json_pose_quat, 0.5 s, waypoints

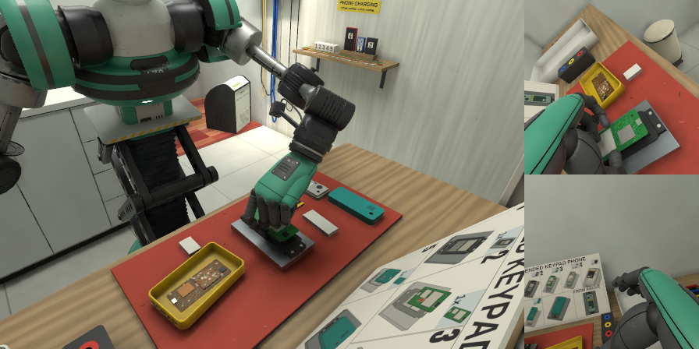R 406 -345 274, 51 66 -55, 86 -39 33, 96, tips 15 -12 123, 21 106 124, 4 106 125, -13 107 122, -28 104 102. L 553 15 48, -1 0 -100, -6 100 0, 20, tips 17 -22 106, 17 -71 108, 6 -44 67, -10 -41 60, -22 -40 54. Base. Camera 871 -253 425, -66 51 -55, 61 79 0
{"right": {"position": [0.406, -0.345, 0.274], "rotation": [0.116, -0.697, -0.539, -0.458], "gripper": 0.096, "thumb": [0.015, -0.012, 0.123], "index": [0.021, 0.106, 0.124], "middle": [0.004, 0.106, 0.125], "ring": [-0.013, 0.107, 0.122], "little": [-0.028, 0.104, 0.102]}, "left": {"position": [0.553, 0.015, 0.048], "rotation": [0.003, 0.028, -1.000, 0.001], "gripper": 0.020, "thumb": [0.017, -0.022, 0.106], "index": [0.017, -0.071, 0.108], "middle": [0.006, -0.044, 0.067], "ring": [-0.010, -0.041, 0.060], "little": [-0.022, -0.040, 0.054]}, "base": [0.000, 0.000, 0.000]}

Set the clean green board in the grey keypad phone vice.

{"left": {"position": [0.553, 0.015, 0.036], "rotation": [-0.013, 0.032, -0.999, -0.015], "gripper": 0.005, "thumb": [0.017, -0.025, 0.105], "index": [0.018, -0.067, 0.106], "ring": [-0.011, -0.041, 0.060], "little": [-0.021, -0.040, 0.055]}}
